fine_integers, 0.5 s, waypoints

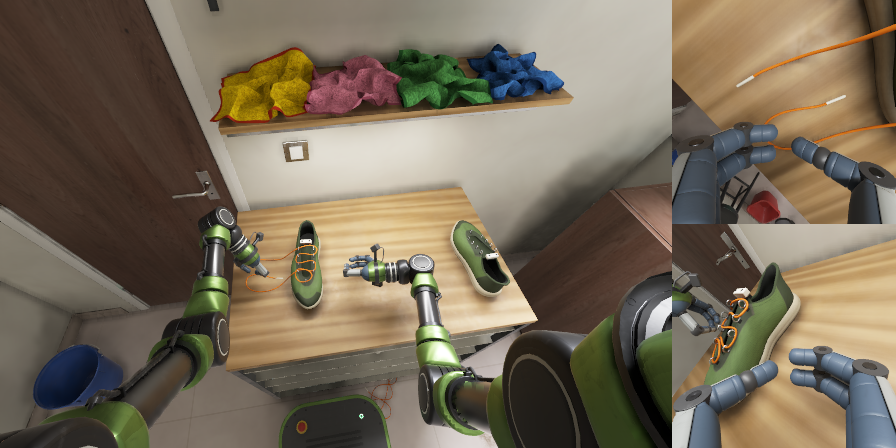R 545 -116 963, 59 64 -50, 49 -77 -41, 10, tips 0 -14 130, 12 13 131, -12 13 131. L 581 196 931, 0 0 -100, -64 -77 -1, 13, tips 0 16 129, 12 -15 131, -12 -14 131. Base. Camera 108 -11 1787, 59 -9 -80, -15 -99 0
54517,-11560,96345,-22587,-3768,-10440,1030,0,-1437,12968,1151,1324,13080,-1152,1282,13111,58148,19567,93069,-29509,10633,-54,1320,0,1582,12942,1152,-1454,13069,-1151,-1442,13054,0,0,0

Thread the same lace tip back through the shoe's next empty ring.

54475,-11608,96296,-22587,-3767,-10439,1045,0,-1444,12963,1152,1283,13076,-1151,1293,13104,57136,16179,90069,-28721,12660,-20,524,0,1085,12723,1152,-993,12952,-1151,-1029,12939,-44,22,0
